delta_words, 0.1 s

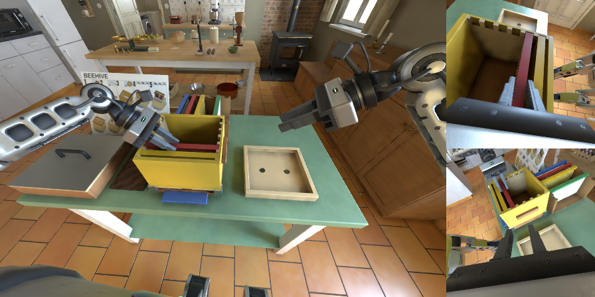R 150 213 296, -72 64 25, 32 0 95, 32. L -157 326 331, 70 71 -4, -6 1 -100, 24. Base. Head 9 46. Camera 514, 0 72 69, 100 0 0

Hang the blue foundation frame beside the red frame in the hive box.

L up 25 away 2 ccw 1 B500500500 E499500
